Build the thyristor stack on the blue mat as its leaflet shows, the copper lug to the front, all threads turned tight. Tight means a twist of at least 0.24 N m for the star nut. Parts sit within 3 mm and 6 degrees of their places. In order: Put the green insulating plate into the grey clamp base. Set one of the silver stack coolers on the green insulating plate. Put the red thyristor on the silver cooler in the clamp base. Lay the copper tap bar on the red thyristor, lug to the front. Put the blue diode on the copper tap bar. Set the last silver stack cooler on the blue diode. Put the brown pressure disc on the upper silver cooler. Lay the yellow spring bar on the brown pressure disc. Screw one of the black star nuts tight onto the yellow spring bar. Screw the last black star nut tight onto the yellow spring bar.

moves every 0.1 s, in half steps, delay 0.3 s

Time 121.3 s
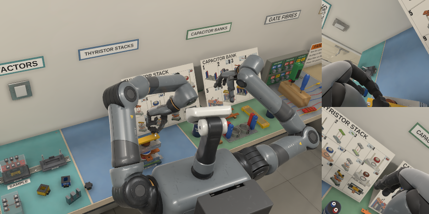C538 R583702537500600500460500592096t517487622i529606623m506607625r482607621e653708474 L505731501486595473596507474013t516473623i525433624m506455564r487458557e476653451

L515510505
L509510502
L502510502
L498510500
L496508501
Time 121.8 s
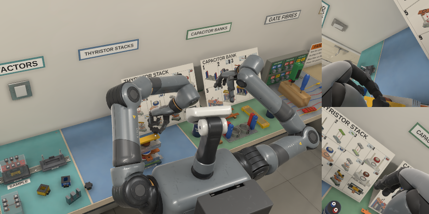C538 R583702537500600500460500592096t517487622i529606623m506607625r482607621e653708474 L508733502486595471596507474013t516473623i525433624m506455564r487458557e479655453

L496504501t505481495i498519494m500500499r500499500
L497502503
hold
hold
hold
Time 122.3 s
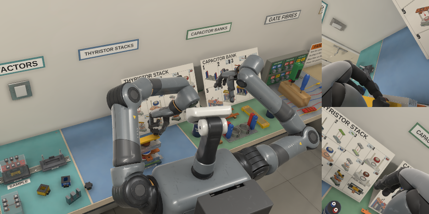C538 R583702537500600500460500592096t517487622i529606623m506607625r482607621e653708474 L508734502486595472596507474013t516474623i525434624m506455563r486457557e478656454

L500502500
L502502498500500502500t505484496i499513496
L502500498t502495499i500505499
L501500496t500501500i500500499
L503500477502500498500t500502500i500499500
L509500465t500502500i500499500
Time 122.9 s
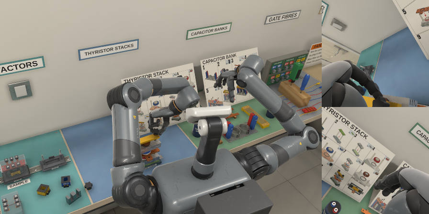C538 R583702537500600500460500592096t517487622i529606623m506607625r482607621e653708474 L508734502485595472596508474014t516475623i525434625m506455563r486457557e479656454

L522500499500498498500t500503500i500501500
L530498542t500504500i500502499
L508500554
L475502534i500507498
L456500485i500502500m500501503r500501502
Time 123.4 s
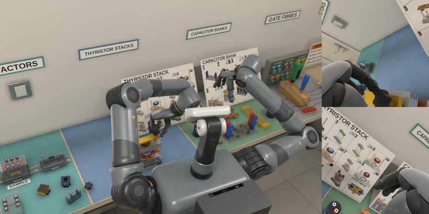C538 R582702537501600500460500592096t517487622i529606624m506607625r482607621e653708474 L510734501486595472597507475022t516478623i526424626m506455563r486457557e479656454

L459498444i500499500m500501507r500502506
L493498440t499498500i500498501m500501507r500502506e483476477
L529500465t499494500m500500505
L547500516500500500500m500500503r500500503
L539502557502498500500m500500503r500500503
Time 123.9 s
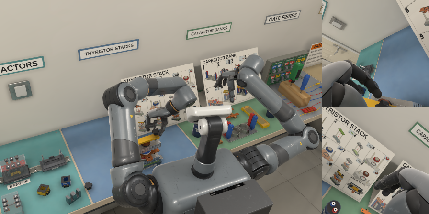C538 R583702537501600500460500592096t517487622i529606624m506607625r482607621e653708474 L505734499487595473597506475023t516483624i526429624m506457569r487459562e475655452

L505502558502496498500
L468500530502496498500
L452498480503498497500m500499501
L462500441506498499500
L497500441m500500501r500501501
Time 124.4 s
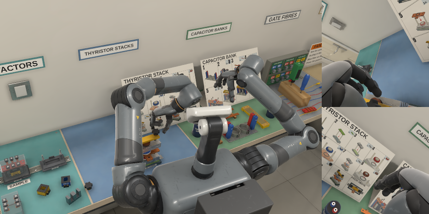C538 R584703538500600499460501592096t517487622i529606623m506607625r482607621e653708474 L509735507488595473597506477021t516480624i526428625m506457573r487459566e480658455

L529500467502496500500t498493499
L545500519502496500500t500497500
L535502558502496500500t500499500
L500502557502496498500t501501500i500503499e520514514
L468500530502498498500i499505499
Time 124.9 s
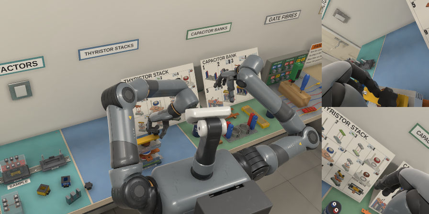C538 R583702537501600500460500592096t517487622i529606623m506607625r482607621e653708474 L510734499489597476598506480022t516479624i526425626m506456575r487460567e477655453

L454498479504498499500
L466500438506498499500
L501500440504496499500
L532500468502496500500t497493499
L544500521502496500500t499497500
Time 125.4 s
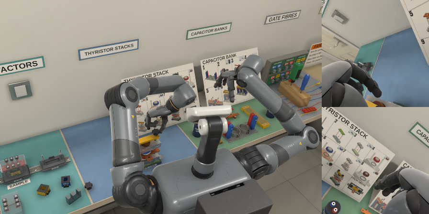C538 R583702537500600500460501592096t517487622i529606624m506607625r482607621e653708474 L505735501492597478598505483027t519486624i526428625m506456575r487460567e474654452

L532502561
L499502558502498498500i500503500
L465500526503498497500i499506500
L454498476i500502500
L468500438504496499500e460472468
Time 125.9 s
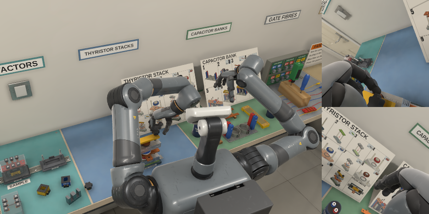C538 R583702538500600500460501592096t517487622i529606623m506607625r482607621e653708474 L511735506493598480599505487022t516480624i526426625m506456575r487460567e479657455

L503500440i500499500e489478480
L535500472502496500500t498493499
L544500523502496500500
L530502561502496500500t500499500
L494502557503498497500t501501500
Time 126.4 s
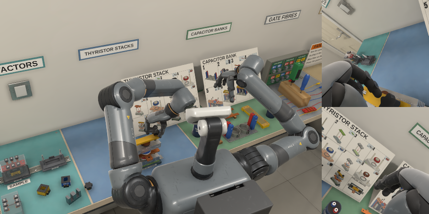C538 R583702537501600500460500592096t517487622i529606623m506607625r482607621e653708474 L508735497495598483599504490022t517480624i526428625m506456575r487460567e474653451

L463502527503498497500i499507499
L456498475504496499500i500502500
L472498437
L507498441502498500500
L535500474502496500500t497493500e520492500
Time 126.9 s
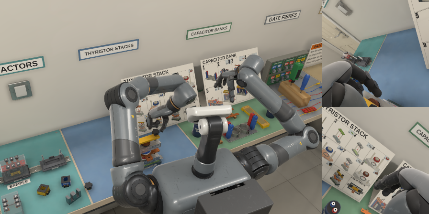C538 R583702538500600500460501592096t517487622i529606624m506607625r482607621e653708474 L506735505496599486600503493024t519482624i526428625m506456575r487460567e474655452

L540500524502496500500t499497500
L526502562502498500500
L492502557504498499500
L462502525504498499500i499506499
L459498472504496499500
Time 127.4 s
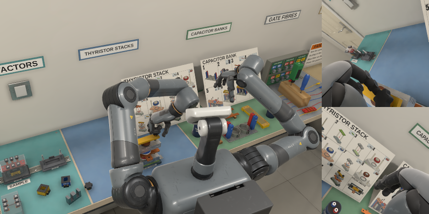C538 R583702537501600500460500592096t517487622i529606624m506607625r482607621e653708474 L511735503497599488600503497024t517480624i526422626m506456575r487460567e478655453

L475498434504496499500i500500499
L509500441502498500500i500499500
L538500475502498500500
L541500528502496500500
L523500565502496500500
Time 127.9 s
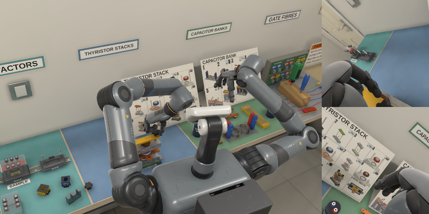C538 R583702537500600500460500592096t517487622i529606624m506607625r482607621e653708474 L506735497498600491600502499023t517482624i526428625m506456575r487460567e471653449

L488502556504496499500e511512512
L460502521i499507499e482496494
L459498470504498499500i500502500e464482475
L479498435503498497500e464476469
L514500442502496500500
